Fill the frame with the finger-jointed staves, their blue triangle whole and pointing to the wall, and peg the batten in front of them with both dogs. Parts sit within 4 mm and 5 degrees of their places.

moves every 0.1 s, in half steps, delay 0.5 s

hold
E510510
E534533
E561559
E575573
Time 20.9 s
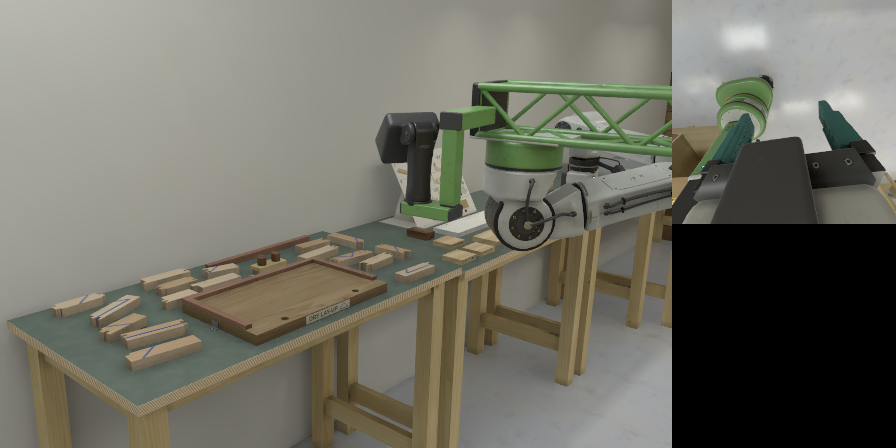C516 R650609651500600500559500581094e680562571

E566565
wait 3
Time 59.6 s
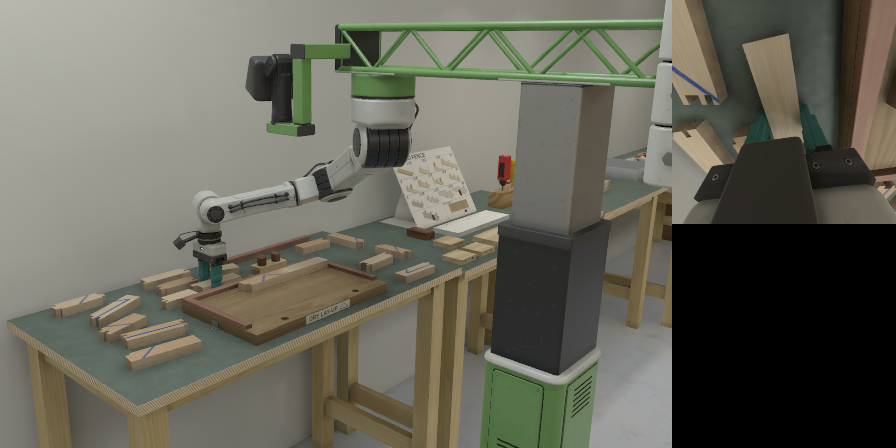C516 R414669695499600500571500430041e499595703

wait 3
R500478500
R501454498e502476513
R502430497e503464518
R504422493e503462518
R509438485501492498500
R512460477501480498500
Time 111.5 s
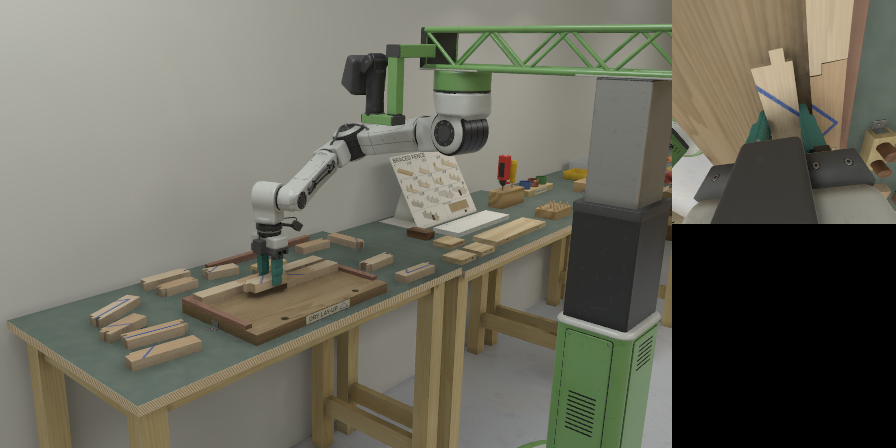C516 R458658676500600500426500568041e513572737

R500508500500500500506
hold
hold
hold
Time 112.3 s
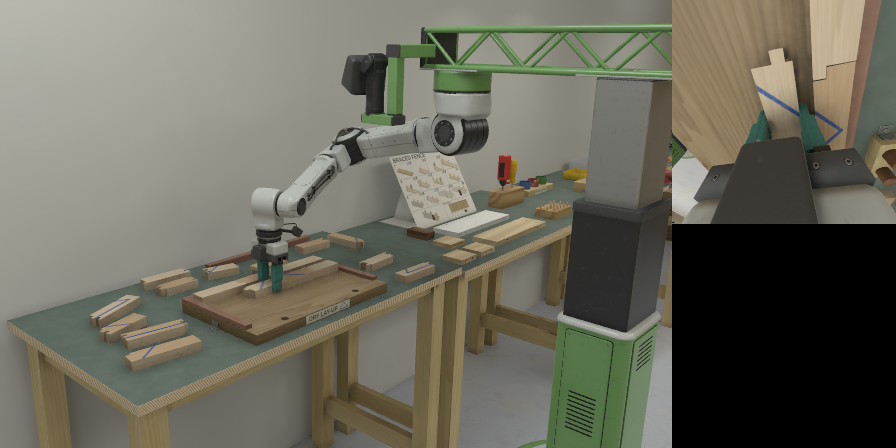C516 R458662677500600500426500568049e513575736

R502456504
R503444518
R508446539500500500509
R515460573
R523476601e564468557
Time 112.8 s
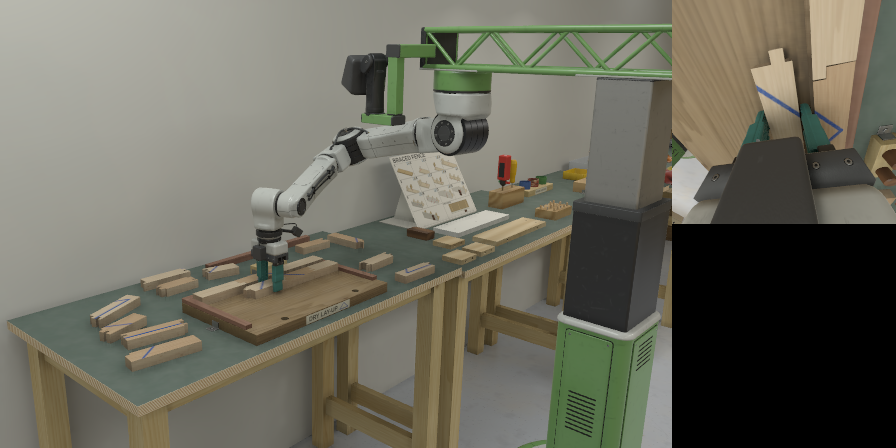C516 R458662677501600500426500568047e513573736

R527490617500502500500e574472559
R528496620e574480552
R527500622500502500500e574486545
R527500622e570488538
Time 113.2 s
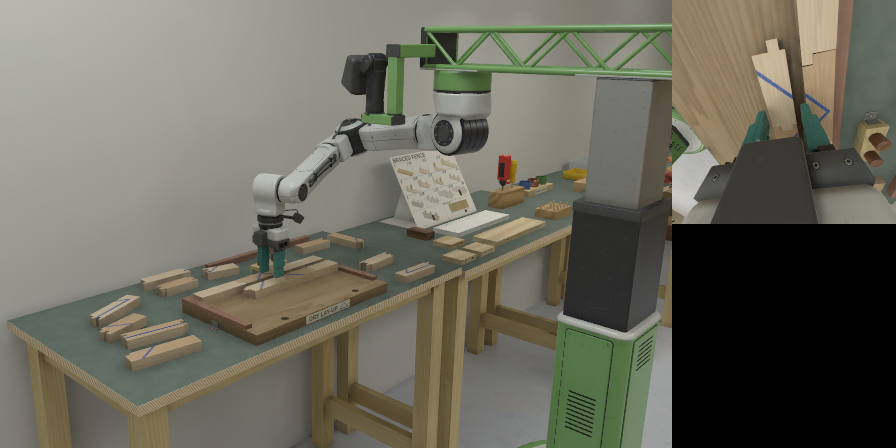C516 R459650683500600500426500568047e519566743

R527500622500502500500e569490533
R527500622e565488528
R525500621500502500500
R527500622
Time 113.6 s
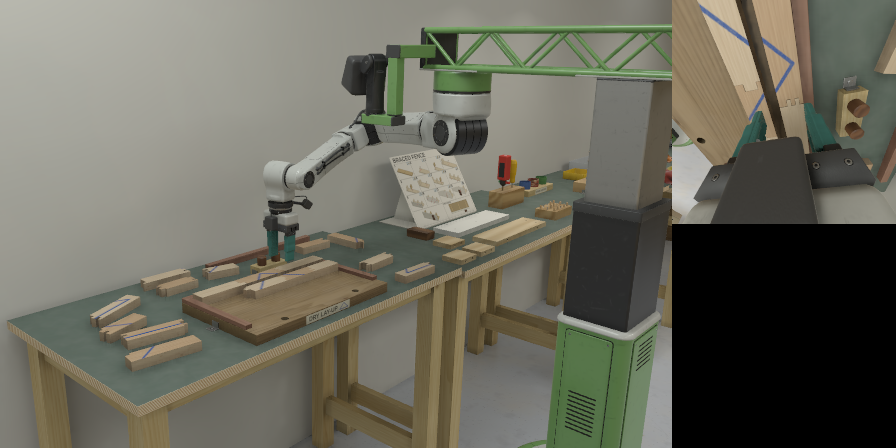C516 R465648707500600500427500568056e534562754

R525498621500502500500
R528500620e540496511
R527500622503502499500e528490507
R527498622503502499500
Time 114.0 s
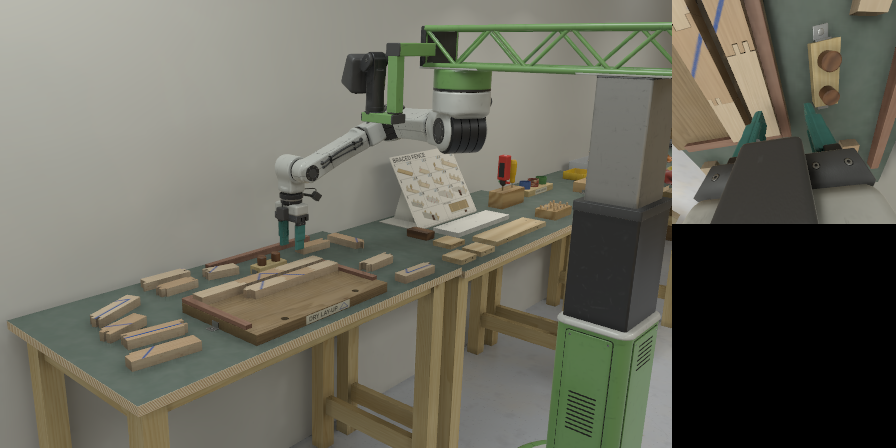C516 R471649734500600500428500569056e549560760

R526500619500502500500
R525506613500502500500
R520506597
R515512573e492510498
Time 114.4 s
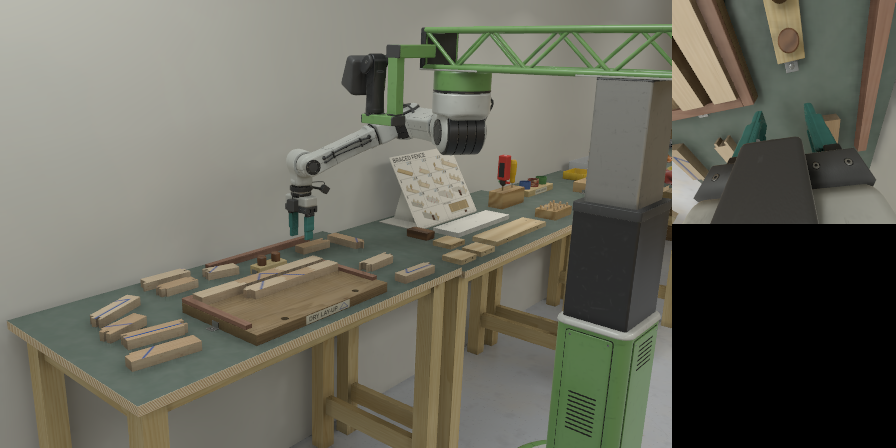C516 R476649760500600499429501570056e557559763

R510518543
R504516521
R501510505
hold
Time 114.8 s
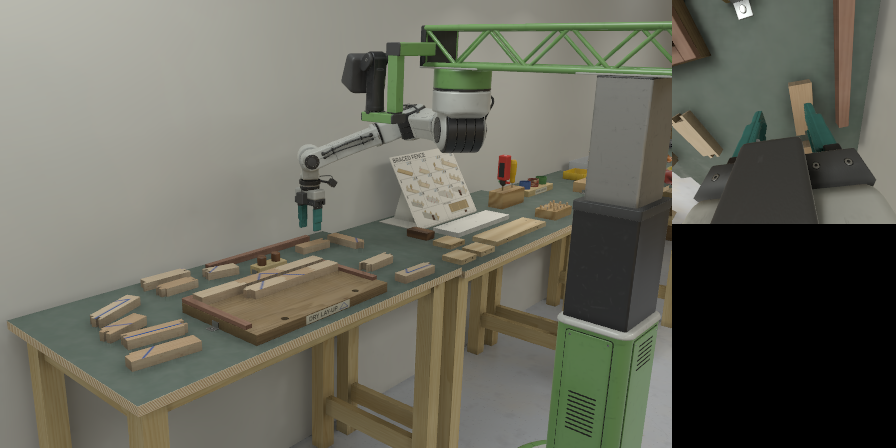C516 R482649785500600499430501571056e560562763

hold
R500500500
hold
hold
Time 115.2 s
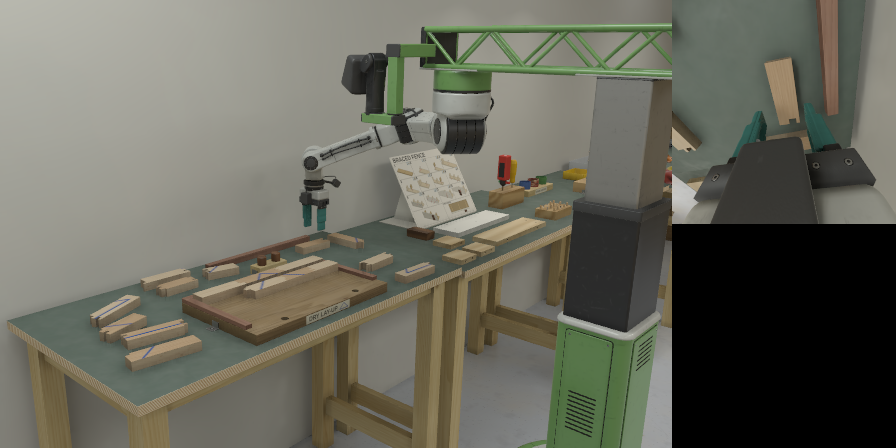C516 R484653793501600500430501571056e558564763

R498522499
R498544499
R498558499500502500500
R500556500
R500548500
R500534500e490518494
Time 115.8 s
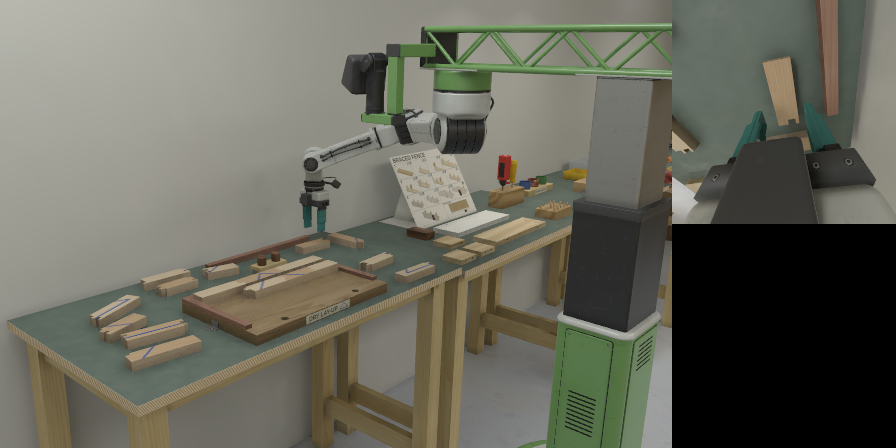C516 R484653793500600500430500571056e558565763

R500518500e495506497
hold
hold
R501498498500500500460
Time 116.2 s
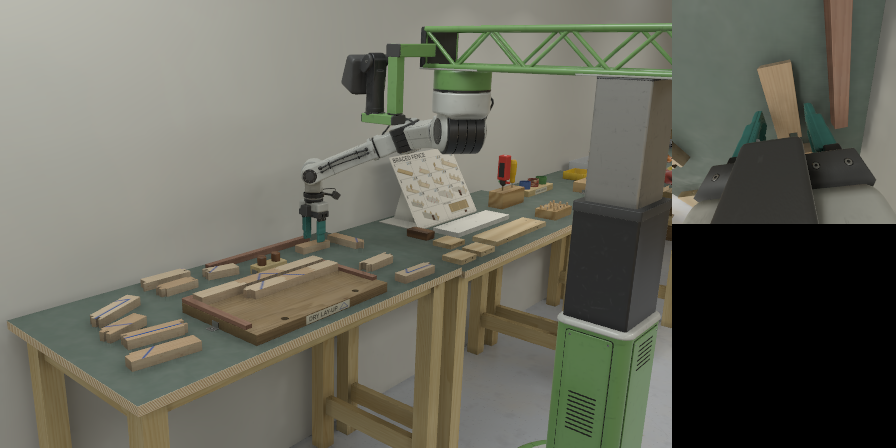C516 R484665793501600500430501572056e555573761

R501500498500500500460
R500500500500500500460
hold
R500498500500500500460
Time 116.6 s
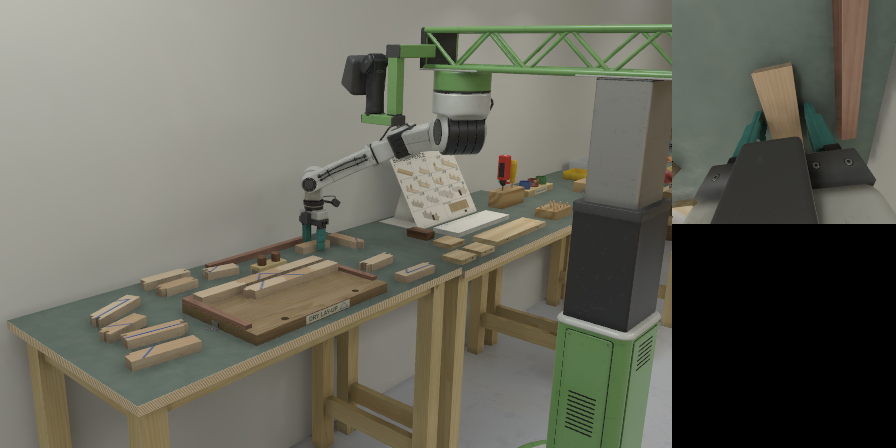C516 R483669793500600500430500572056e554574760

R501498498500500500460
R500498500500500500490
R500498500500500500490
R500500500500500500490
hold
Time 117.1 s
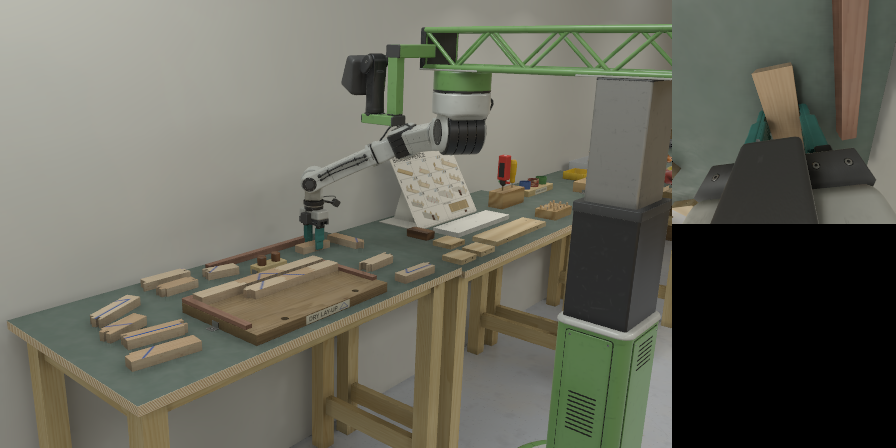C516 R483669793500600500430500572041e554574760

hold
hold
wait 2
R501478498
R501454498
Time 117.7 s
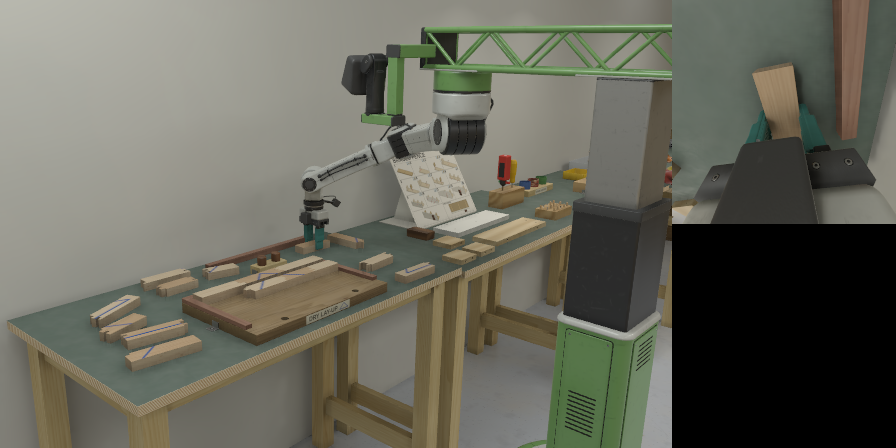C516 R483669793500600500430500572041e554574760

R499430497e519452511
R495418488e519444511
R486426460e514448508
R475448428e505460503
R466472402500498500500e491472499
R463486388e481484496
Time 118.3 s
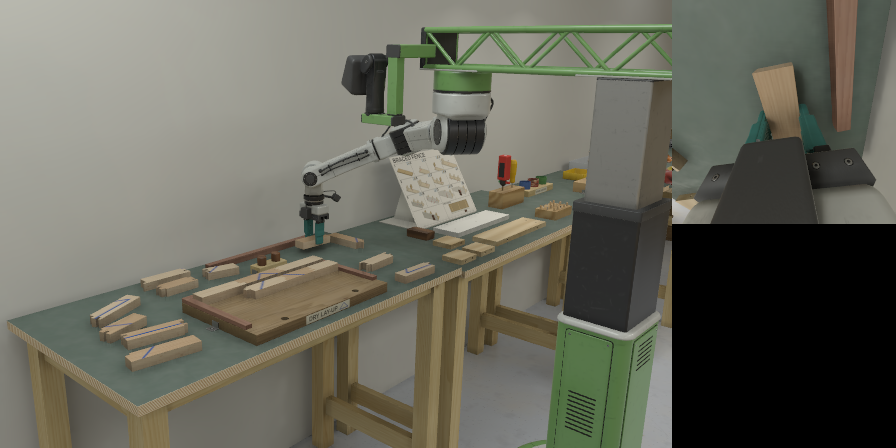C516 R483661793500600500430500572041e557569762

R460496385e472492493
R461500383e464500491
R461500383498498499500e459504488
R461498383e452504484
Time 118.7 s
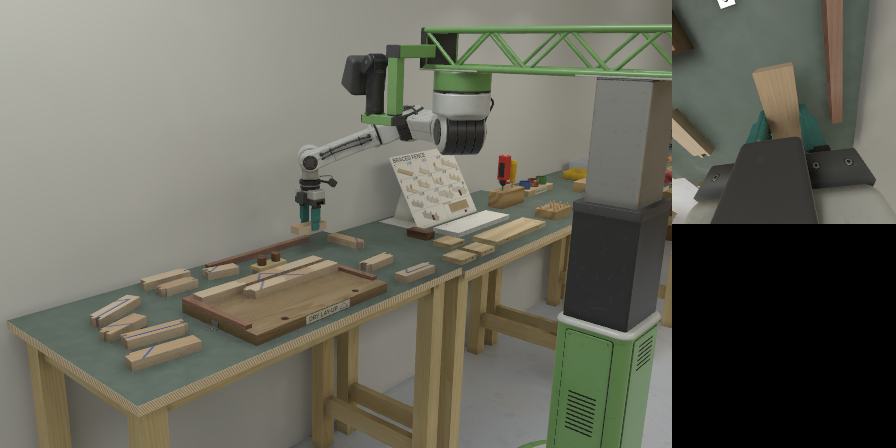C516 R479649779500600500430500571041e558560763

R458498384e445506480
R461500383500498500500e444506477
R461500383e440510472
R460496385499498502500e437506469
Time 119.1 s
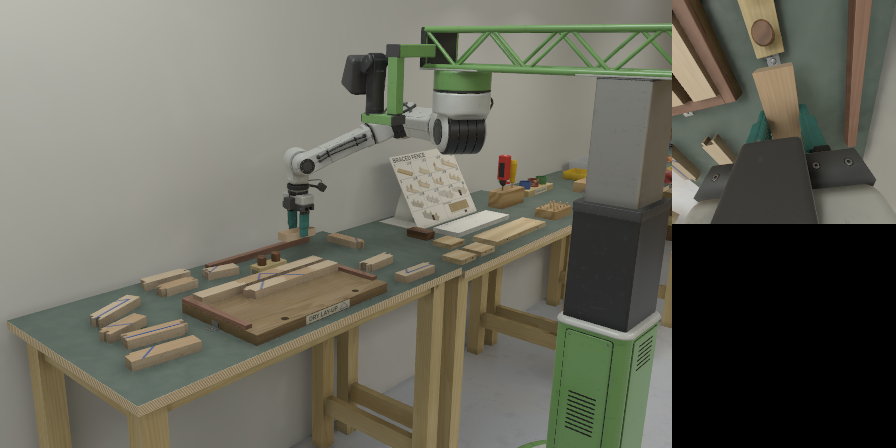C516 R470649754500600500429500571041e550559761

R461498383e430508462
R461500383500498500500e429510455
R461498383e428510449
R460498385500498500500e430508446
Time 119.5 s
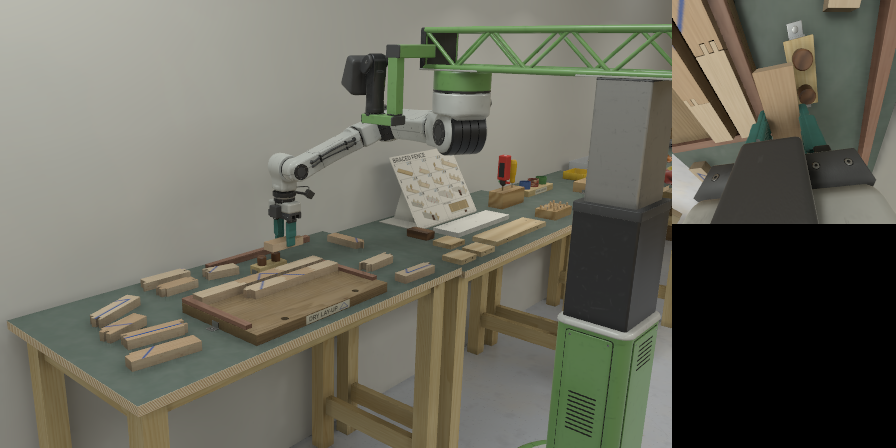C516 R462649729501600500429500570041e538561756

R461502383e431514440
R460496385e434512434
R461498383499498502500e435510428
R462502386e436512422
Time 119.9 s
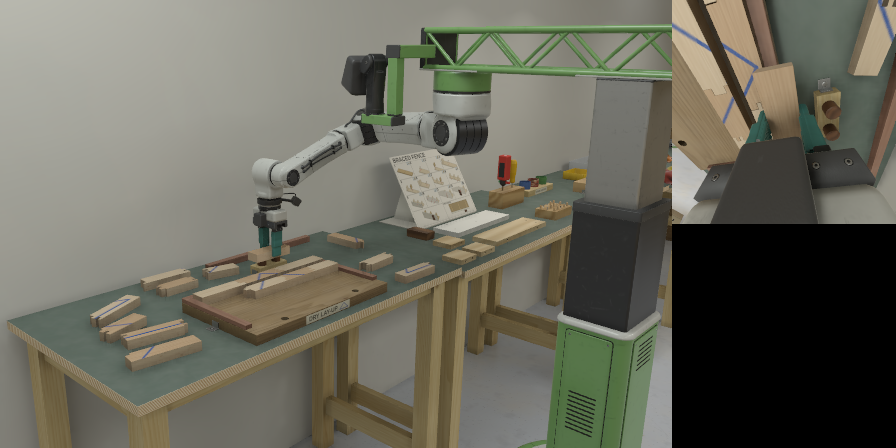C516 R453648704500600500428500569041e523562746

R461500388e441510418
R463504391e446514414
R470512409500498500500e459516423
R479520432e472518440
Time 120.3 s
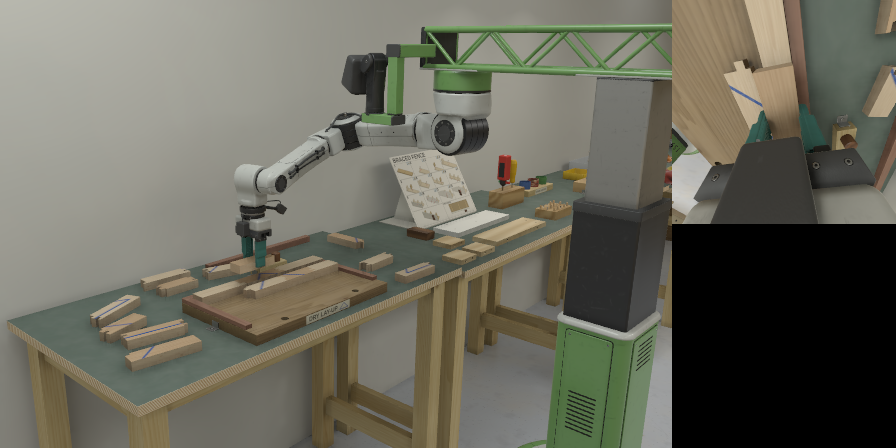C516 R445649679500600500427500568041e508565732

R489522463e484516463
R496520486
R499512497
R499504502
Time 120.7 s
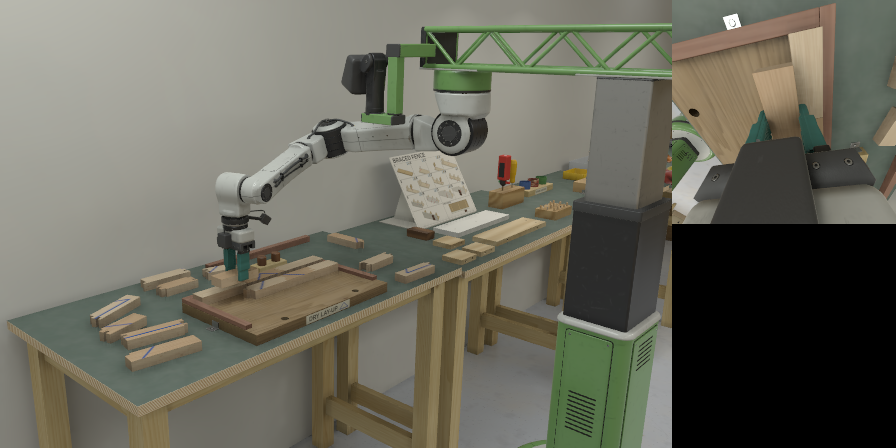C516 R437650656500600500426500568041e496568714

hold
hold
hold
hold
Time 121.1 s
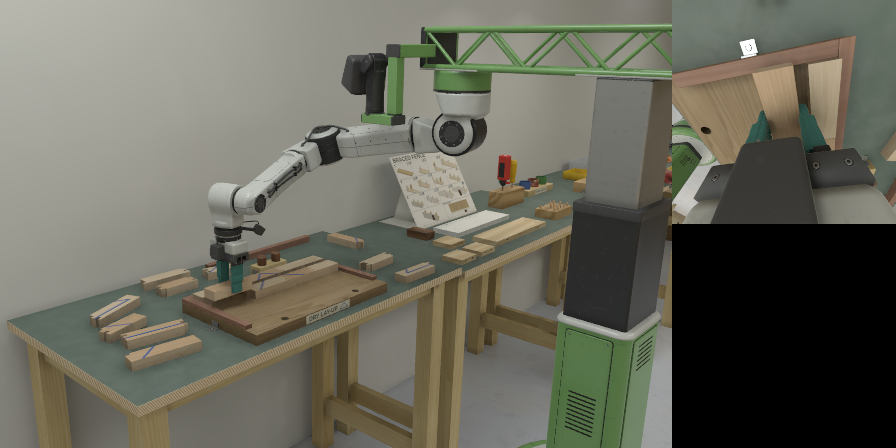C516 R435654651500600500426500568041e494571709

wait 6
R503498502
R506500506
R508502507
R508504507
R505504503
R503504502
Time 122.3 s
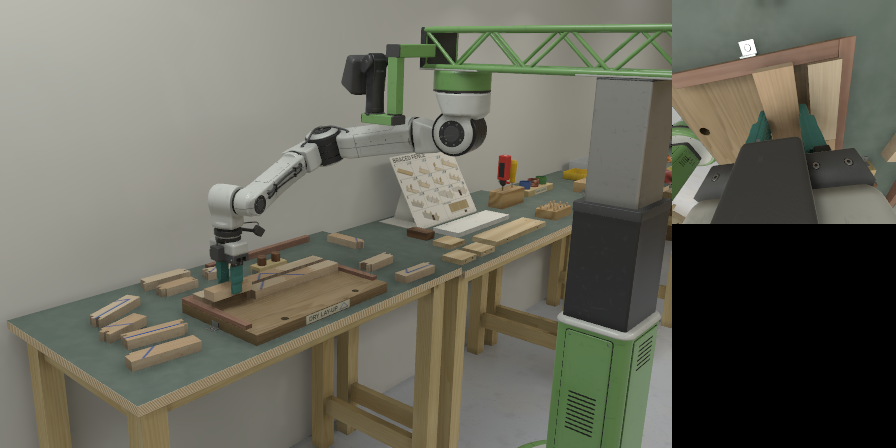C516 R435654652500600500426500567041e494571709

R502508501
R500510500
R502508501
R503506502
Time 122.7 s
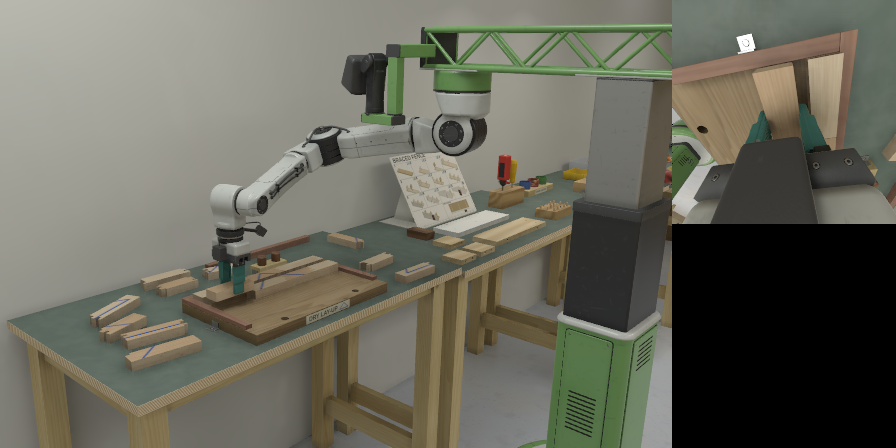C516 R437655653500600500426500567041e495571711

hold
R502504501
R502506501
R502510501
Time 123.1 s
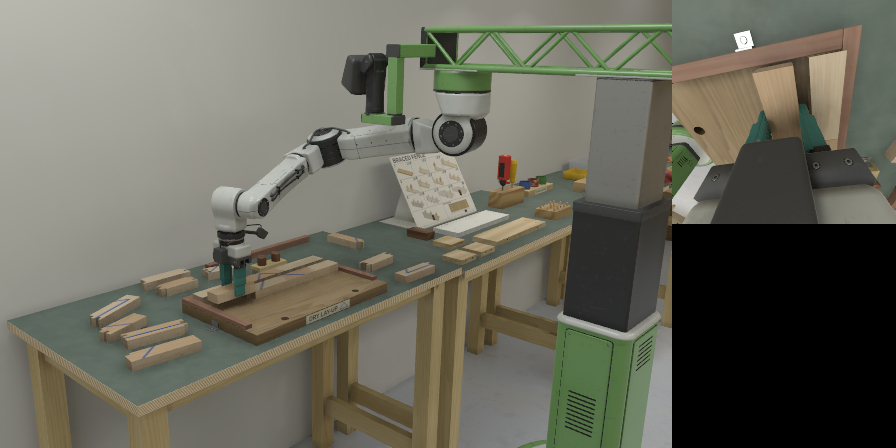C516 R437657653500600500426500568041e495573711

R500498500
hold
hold
hold
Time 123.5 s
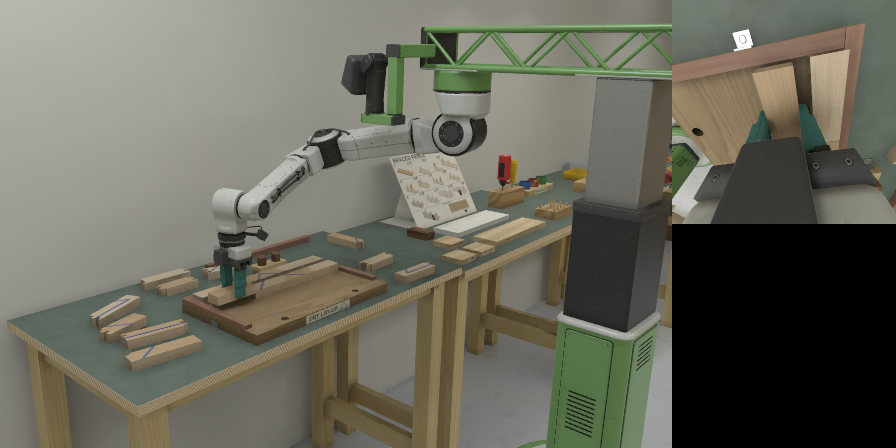C516 R437658653500600500426500568041e496573711

hold
hold
hold
R502502501
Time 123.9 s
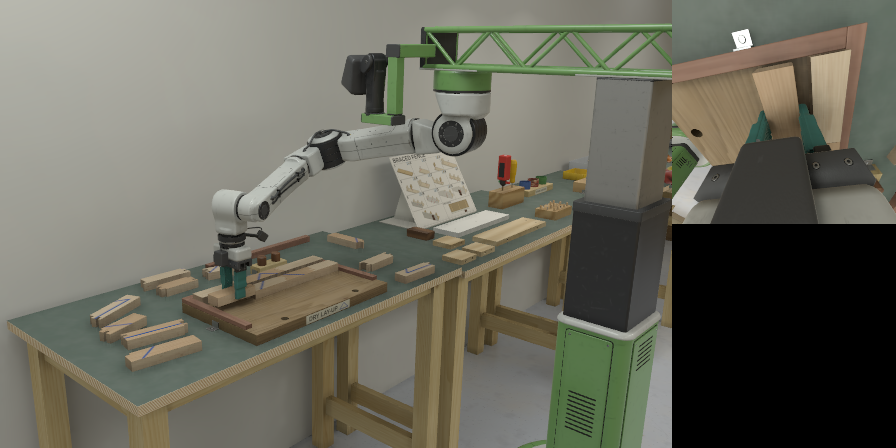C516 R437658654500600500426500567041e496573711

R502506501
R502510501
R501512503
R501512503
R502512501
R502510501500500500510
R502506501500500500506
hold
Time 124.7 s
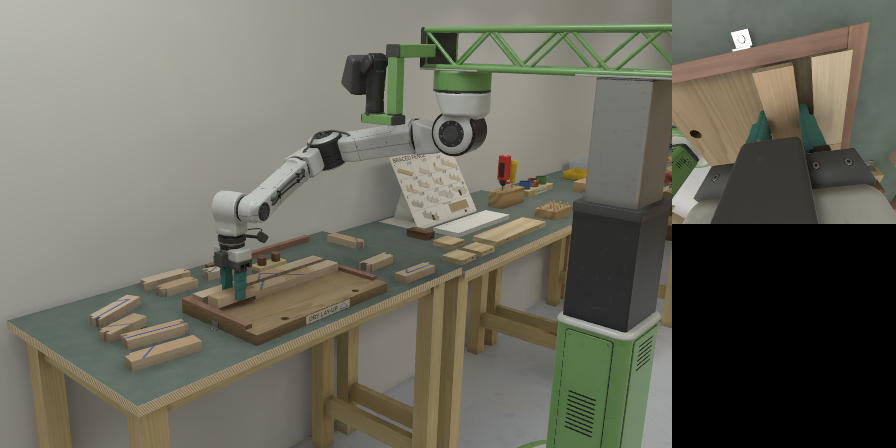C516 R437660653500600500426500567041e496575711

hold
hold
hold
hold
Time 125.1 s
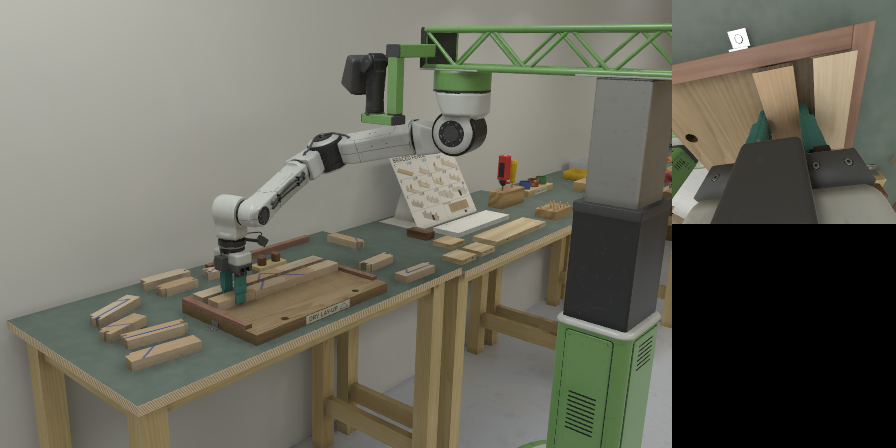C516 R437662654500600500426500568041e496576710

hold
hold
hold
R501500498
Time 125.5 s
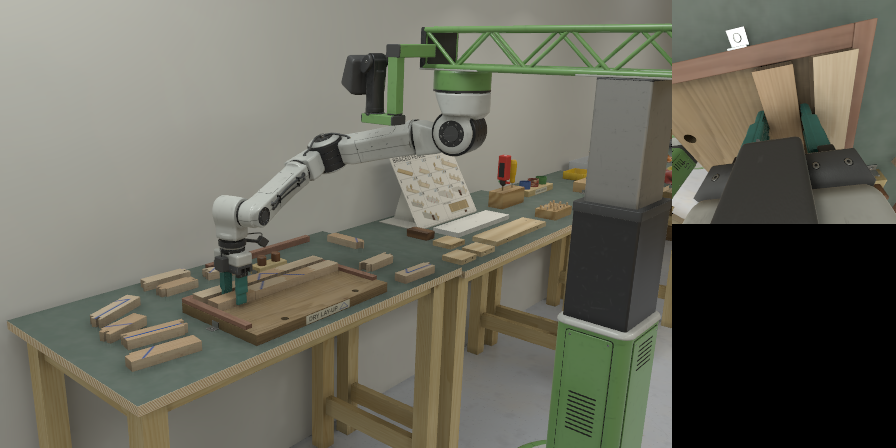C516 R437662654500600500426500568047e496576710

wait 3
R500482500
R501464498
R509460496
R522468490e500476512
R543480481
R563492471
R559508474
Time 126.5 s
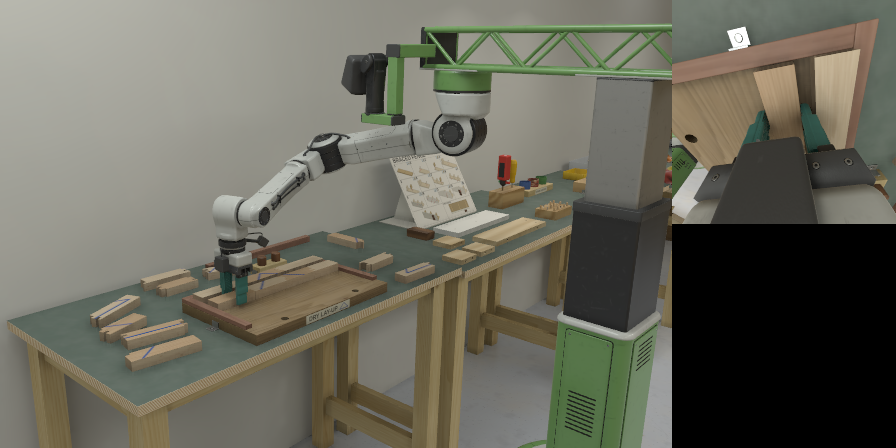C516 R437660654500600500426500567047e496574711

R541520480
R522534490
R505538499e501520494
R492526507e499508495
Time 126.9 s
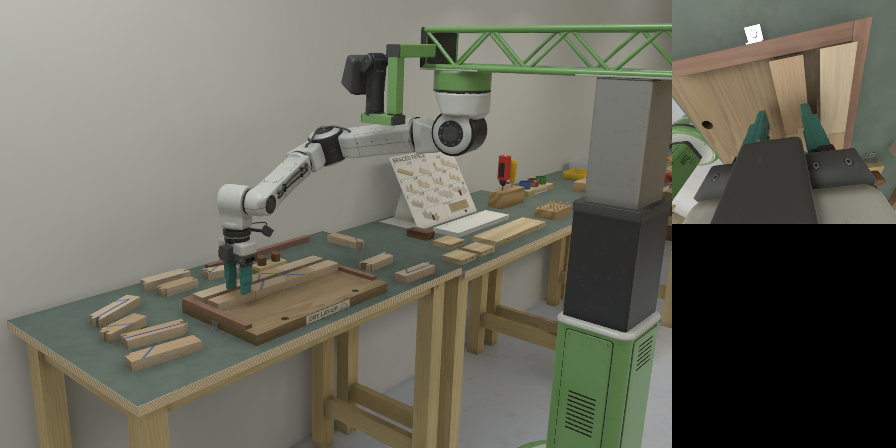C516 R444654650500600500426500567047e497571715

R487510511
R485502514
R484500516
R484500516
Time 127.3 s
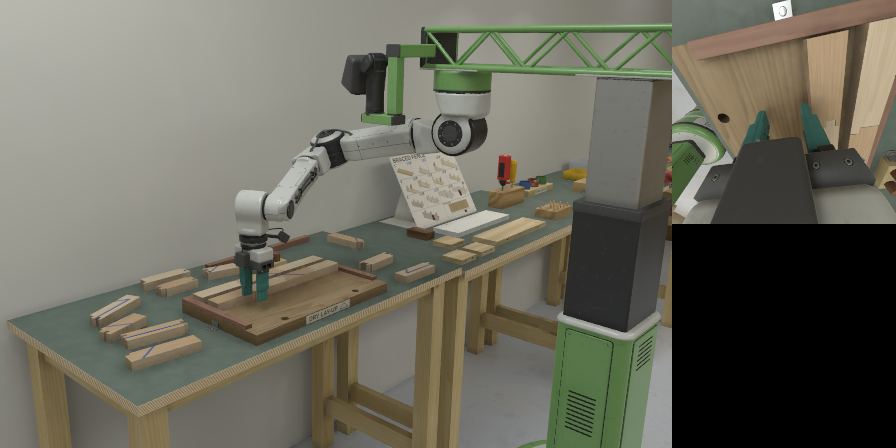C516 R451660647500600500426500568047e498576715

R488500514
R492500509
R498500503
R514500492
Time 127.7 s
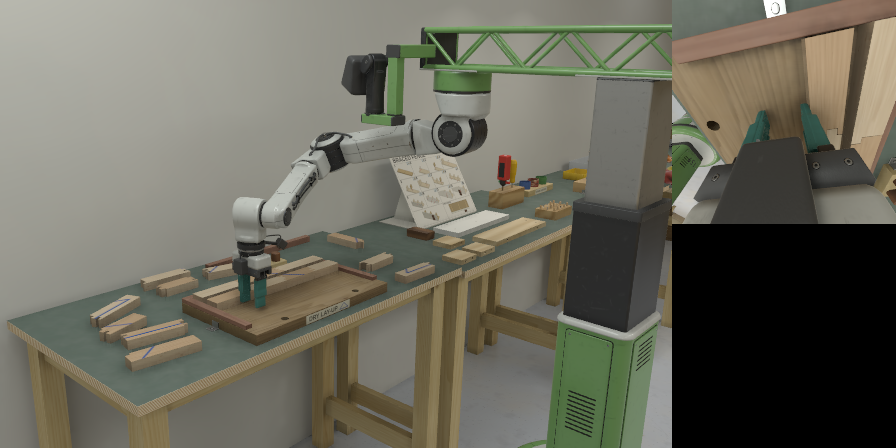C516 R449662649500600500426500567047e498576714

R534500485
R552500498e512496523
R559500522e523490543
R565498551
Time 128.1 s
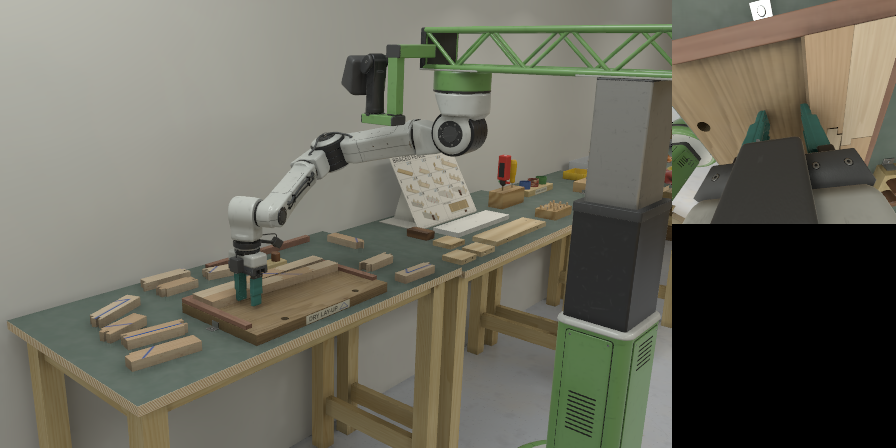C516 R447662651500600500426500567046e498576715

R570500570
R573498581e563490583
R575500582e566486577
R575500582e573488574
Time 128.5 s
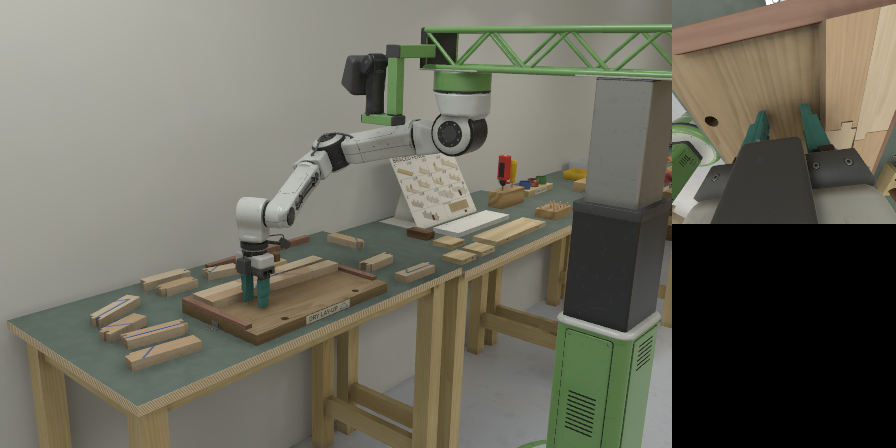C516 R454662651500600500426500568047e501575720

R576500581e577486570
R574498580e580482565
R572500579e583480560
R563500571
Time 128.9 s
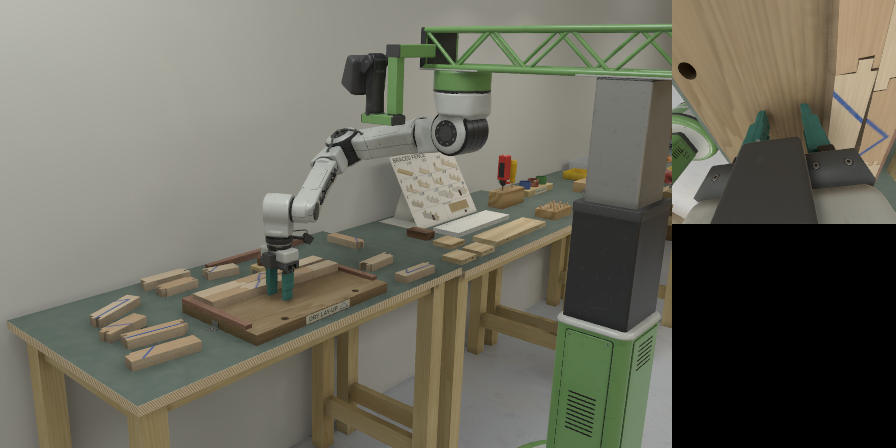C516 R469662666499600500426500568047e514573737

R548500560
R525500544
R506500534
R492500526
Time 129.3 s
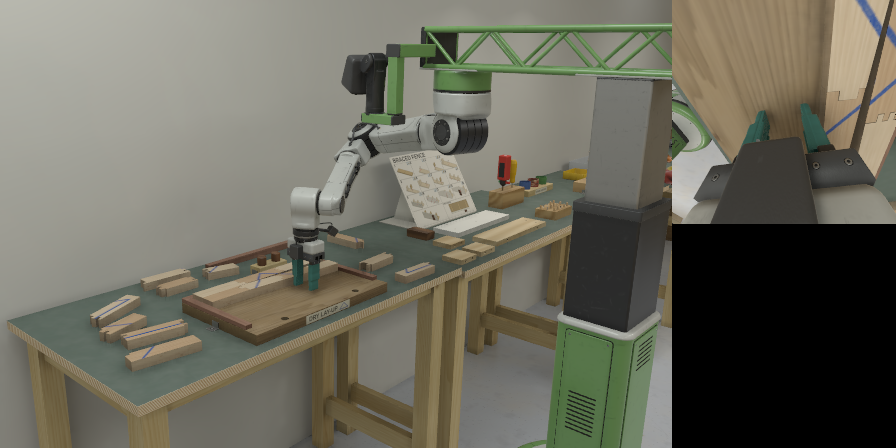C516 R486662683500600500426500568047e532570751

R486500520
R486498517
R488498516
R493500512
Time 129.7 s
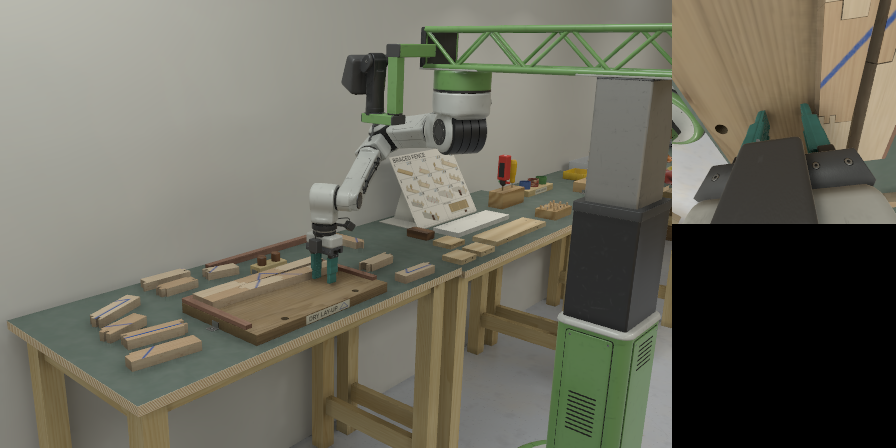C516 R494662695500600500426500567047e542567757

hold
hold
R504500498
R509496492
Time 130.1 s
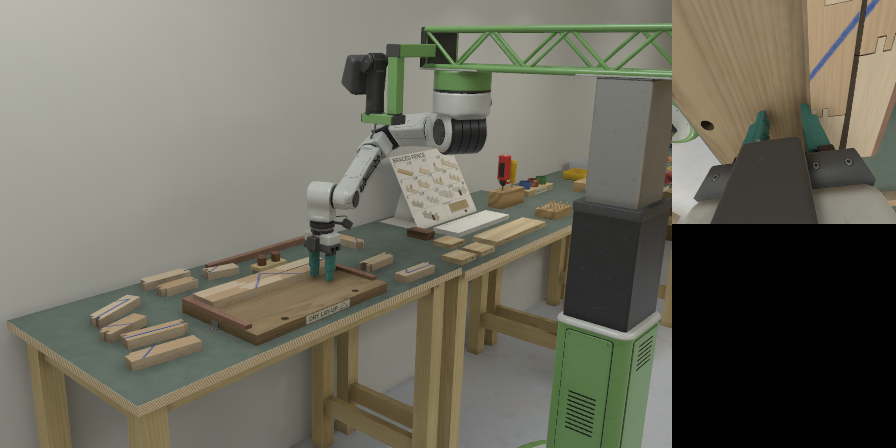C516 R492662699500600500426500567046e543566758

R510478490e499482502
R506460497e501468503
R505448512e509452508
R506448529500498500509e523450513
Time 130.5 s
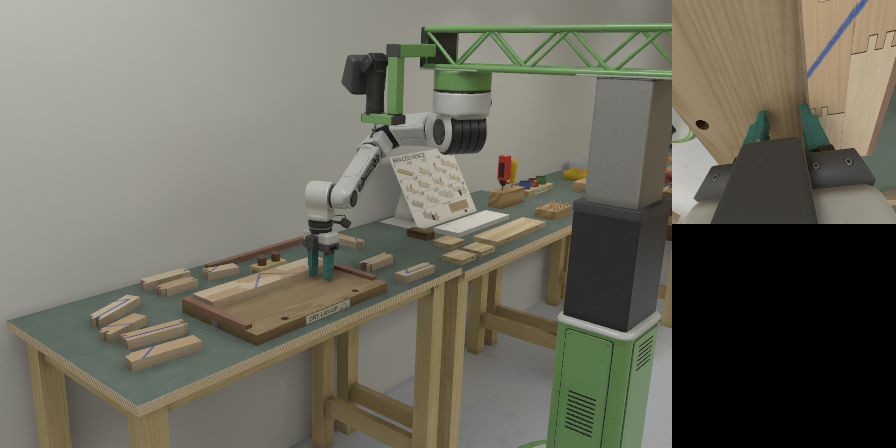C516 R491662700500600500426500568047e543566758

R509460556500488500500
R512474583500476500500
R515490606500466500500
R516496617500458500500e560448512
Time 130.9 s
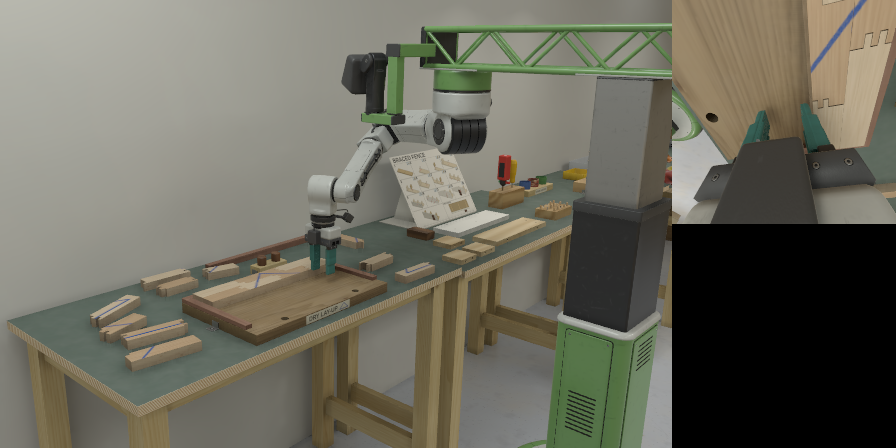C516 R493655700500600500426500568047e544560759

R516498620500450500500e556452507
R515500622500446500500e546462504
R515500622500444500500
R515498622502442501500
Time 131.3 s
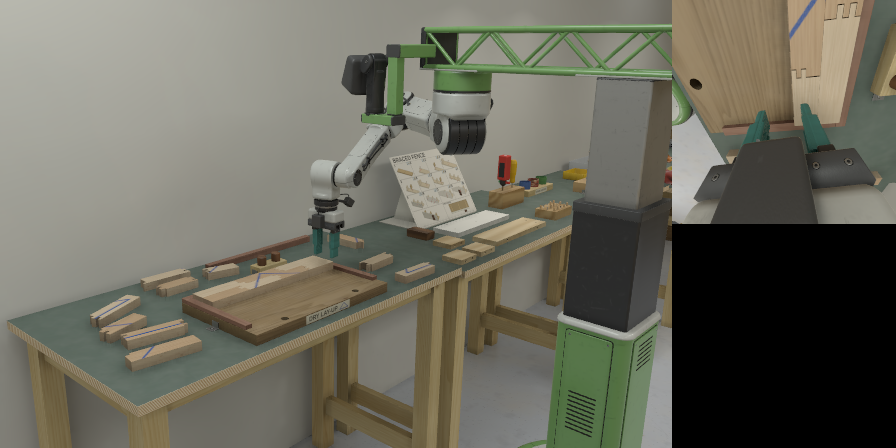C516 R495649716500600500417500555052e556549762

R516500620502440501500
R516498620500438500500
R516498620500438500500e518500501
R515500622502440501500e512510503
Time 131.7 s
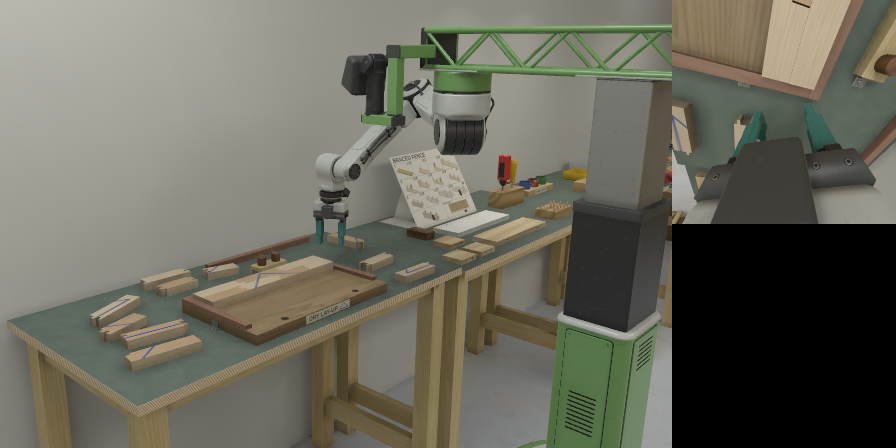C516 R499649742500600500402500520056e566541763

R515500622502444501500e510518503
R515500619503446499500
R516500617503450499500
R515502610500456500500
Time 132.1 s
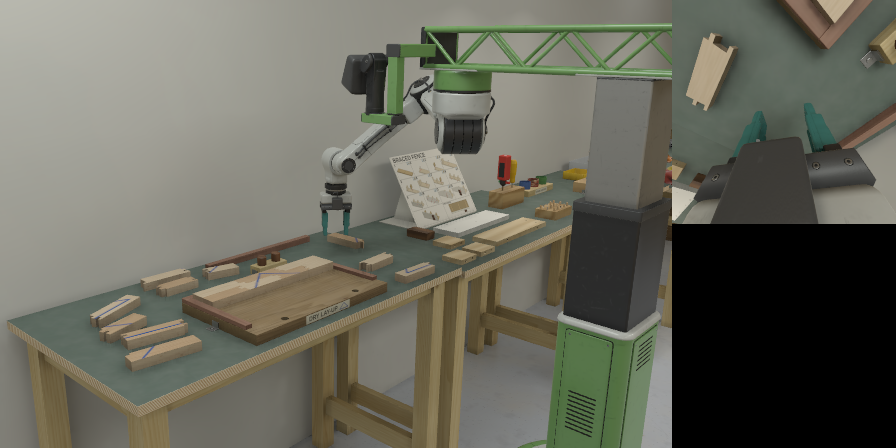C516 R502649768500600499403500476056e572540764

R512508595500466500500e486542501
R509514572502476501500e481536501
R506518542502486501500e484526500
R502518520e490520501
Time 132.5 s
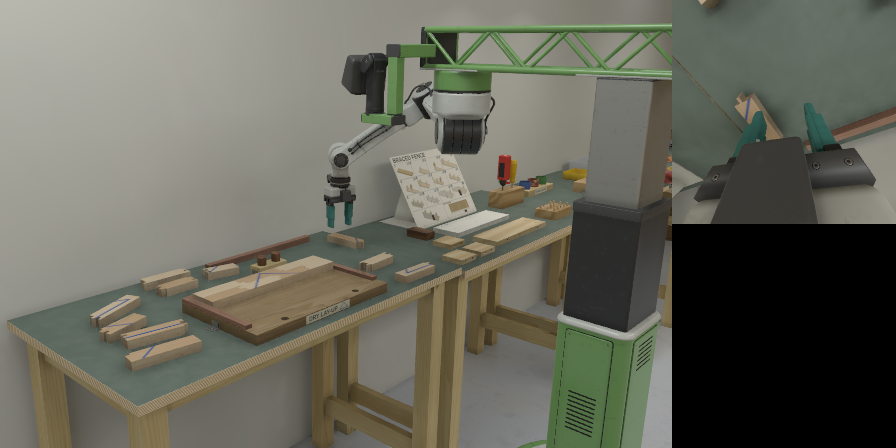C516 R506649794500600500420500441056e573546765

R500512504
hold
R500500500
hold
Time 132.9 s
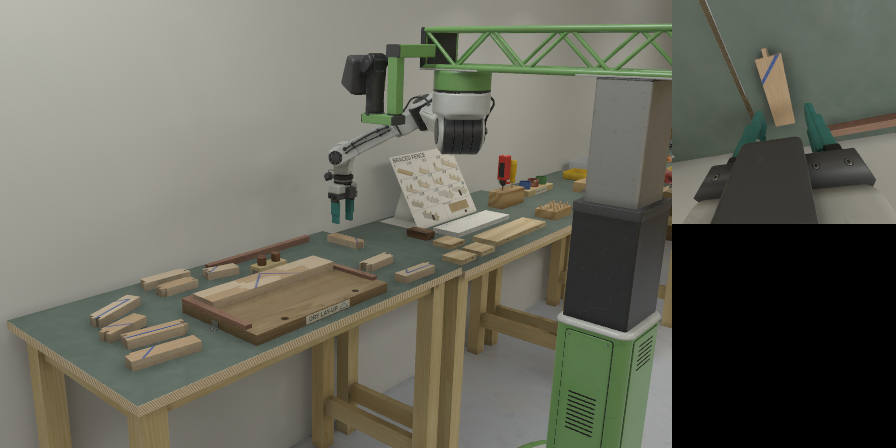C516 R508652810500600499432499427056e570554765

hold
hold
R500520500
R500544500
R500558500
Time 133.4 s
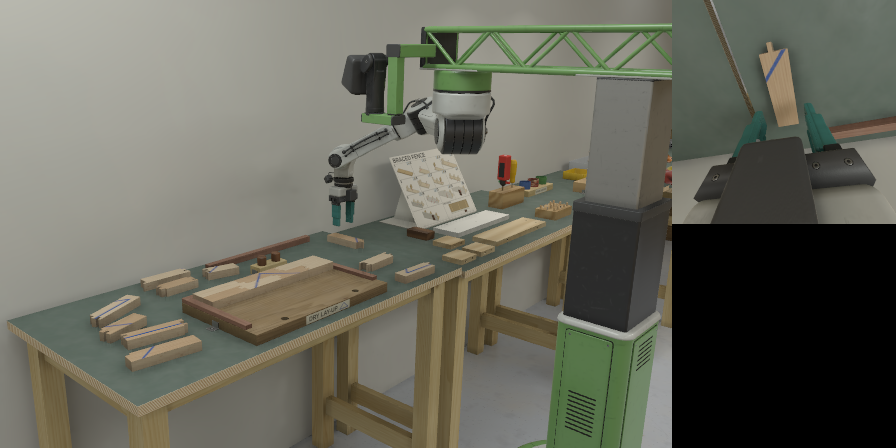C516 R508653811500600500432500426056e570556765

R500556500e484538495
R500548500e485526494
R500536500e489524496
R500518500
hold
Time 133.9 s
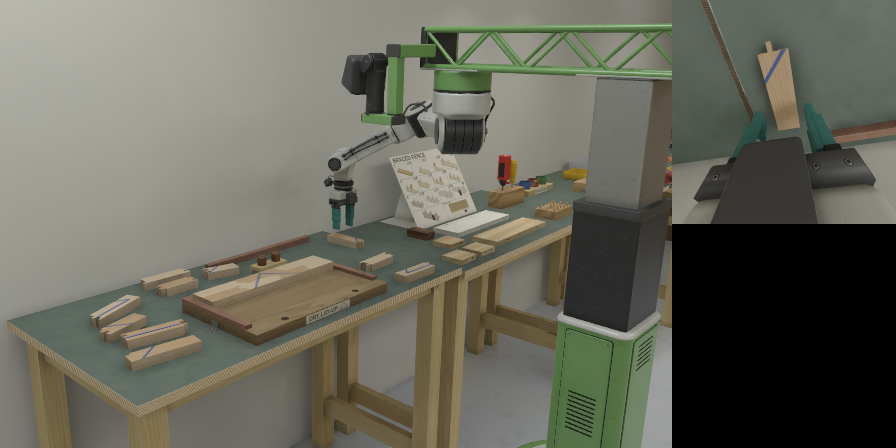C516 R508659811500600500432500426056e568562765

hold
R501498498501500498460
R501500498501500498460
R500500500500500500460
